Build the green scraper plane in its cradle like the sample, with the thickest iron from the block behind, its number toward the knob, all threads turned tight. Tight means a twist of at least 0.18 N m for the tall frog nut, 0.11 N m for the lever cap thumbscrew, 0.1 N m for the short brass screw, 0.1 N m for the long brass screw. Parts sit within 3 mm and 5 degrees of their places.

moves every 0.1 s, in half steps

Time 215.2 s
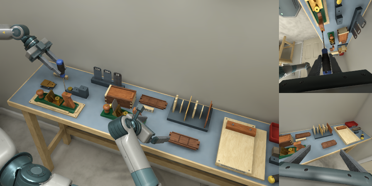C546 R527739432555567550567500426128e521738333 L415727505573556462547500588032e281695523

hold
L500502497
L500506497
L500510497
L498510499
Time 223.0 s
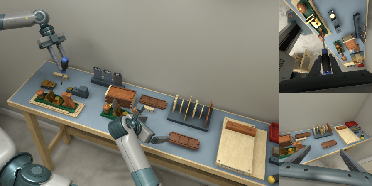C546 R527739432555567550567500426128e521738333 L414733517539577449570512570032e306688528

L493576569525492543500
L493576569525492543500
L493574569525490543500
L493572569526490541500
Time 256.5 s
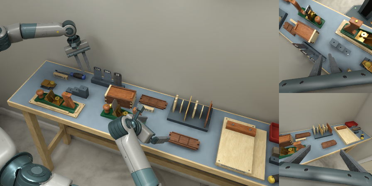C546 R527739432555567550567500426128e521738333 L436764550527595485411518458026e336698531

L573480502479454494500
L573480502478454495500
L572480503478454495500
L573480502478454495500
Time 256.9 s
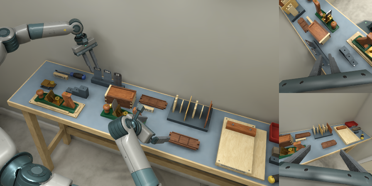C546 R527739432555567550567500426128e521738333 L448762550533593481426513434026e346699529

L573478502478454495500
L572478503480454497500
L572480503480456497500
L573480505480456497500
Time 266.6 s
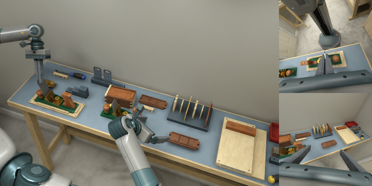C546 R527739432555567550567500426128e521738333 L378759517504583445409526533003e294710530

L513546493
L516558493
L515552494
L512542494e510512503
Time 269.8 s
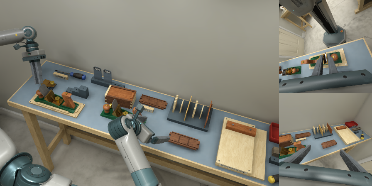C546 R527739432555567550567500426128e521739333 L375763520517579441415542532018e285716527

L498486573e538492513
L505502561e538494513
hold
L500500510500500500500
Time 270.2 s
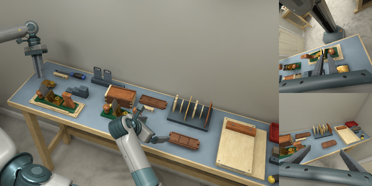C546 R528739432555567550567500426128e521739333 L375762530516579440415542531018e289715529

hold
hold
hold
L500500500 B499504500
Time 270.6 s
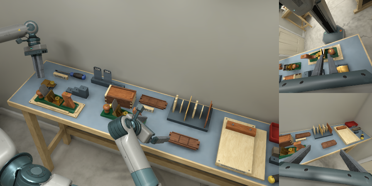C546 R527739432555567550567500426128e521739333 L375762530516579440415542531018e289715529

B496515500
B491531499
B487544499
B485551500
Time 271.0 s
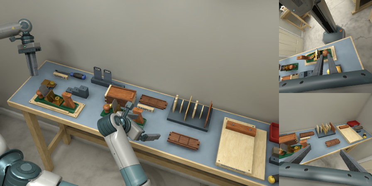C546 R514739436555567550567500426128e510739337 L362762535516579440415541532018e278715533

B485551500
B487544499
B491531499
B496515500
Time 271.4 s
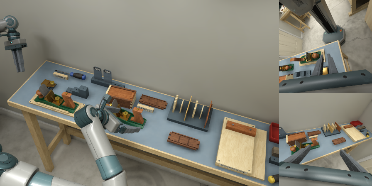C546 R496738443556567549567500425128e491739343 L344762541517578440415542531018e260715540

hold
hold
hold
hold
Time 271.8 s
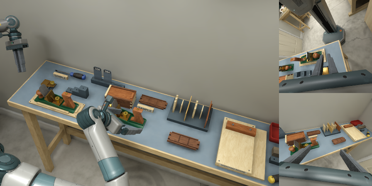C546 R498740442555567550567500426128e491739344 L346762541516579440415541532018e260715540

hold
hold
hold
hold
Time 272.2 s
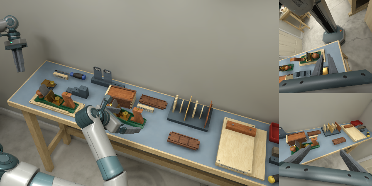C546 R497739442555567550567500426128e491739344 L345762541516579440415542532018e259715540

hold
hold
hold
L498498499492464527524
L498498499485428554500
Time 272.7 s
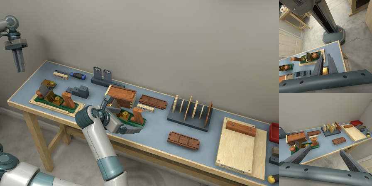C546 R497739442555567550567500426128e491739344 L345762541516579440413540528019e259715540

L498498499478400575500
L500498497477390584500e506470499
L500498497475388585500
L500498497475386585500
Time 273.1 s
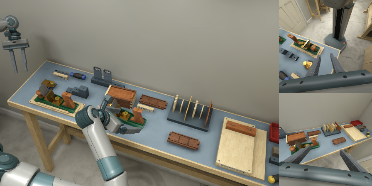C546 R497739442555567550567500426128e491739344 L345762541516578440405497470042e260710540

L498498499477386587500e502470497
L498498499477386587500
L498498499477386587500e505466497
L498498499475386585500
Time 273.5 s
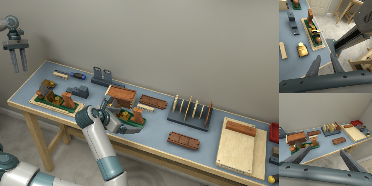C546 R497739442555567550567500426128e491739344 L345762541516579440453453425042e260706539

L498498499475386585500e508464496
L498498499475386585500
L498498499477386587500
L498498499477386587500e515462497
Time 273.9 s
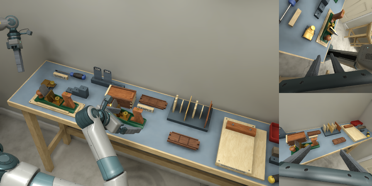C546 R497739442555567550567500426128e491739344 L345762541516578440531438428042e261700538

L498498499477386587500
L498498499477386587500
L498498499477386587500e518456494
L498498499475386585500
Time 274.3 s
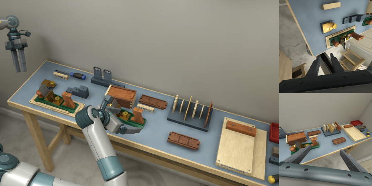C546 R497739442555567550567500426128e491739344 L345762541516579440590463476042e262693537

L498498499475386585500
L497498498475386585500e525452492
L498498499477386587500
L498498499476386588500
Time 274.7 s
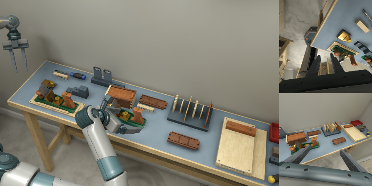C546 R497739442555567550567500426128e491739344 L345762541517578440591511539042e265686536

L498498499477386587500
L501500498479392583500
L514508498495424570500e554466497
L528516497509462556500e577480506
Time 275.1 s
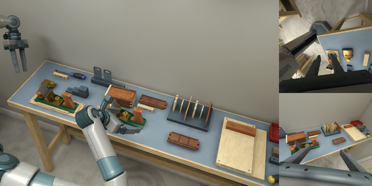C546 R497739442555567550567500426128e491739344 L346762541515580441540550577042e271678534

L540522498519492546500e597490511
L547524499524508540500e609494511
L548524500526512538500e616498508
L547524499526514538500e620502504
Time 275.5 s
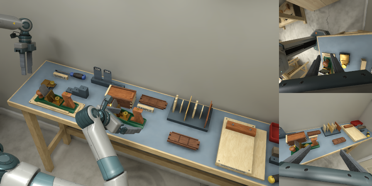C546 R497739442555567550567500425128e491739344 L352766541498586450527549583042e286676535

L547524499526512538500e622510501
L547522499526512538500e625516497
L547522502527512537500e625522495
L547520502528514538500e627530492
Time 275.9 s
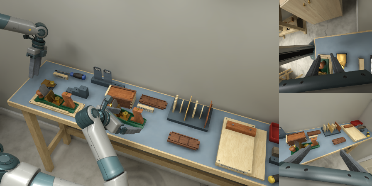C546 R497739442555567550567500425128e491739344 L361770541472590465523541588042e306677535

L547520502528514538500e625536487
L548520500528514538500e629540480
L547520502528512535500e631538471
L547518502528512535500e634536461
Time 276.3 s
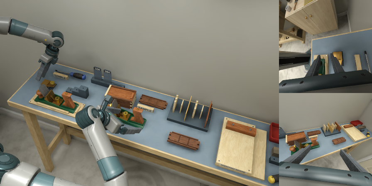C546 R498739442555567550567500425128e491739344 L369774542451585482522532592042e326683532

L549516503529514534500
L549516503531514535500
L549516503531516535500
L549516503531516535500
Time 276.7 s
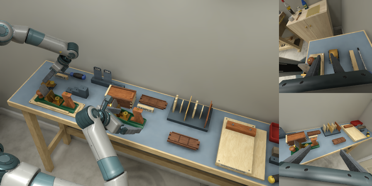C546 R498739442555567550567500425128e491739344 L376776542436577498523522595042e347688523

L549514503532516533500
L550512504532514533500
L552512503532514533500
L549512503531514532500e597598427
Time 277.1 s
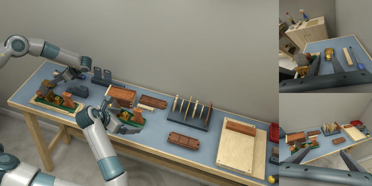C546 R498739442555567550567500425128e491739344 L386779543422560518528509596042e365698512

L529518505526514528500e564592449
L505522509521512522500e534578476
L490518510514508514500e513552493
Le506532499
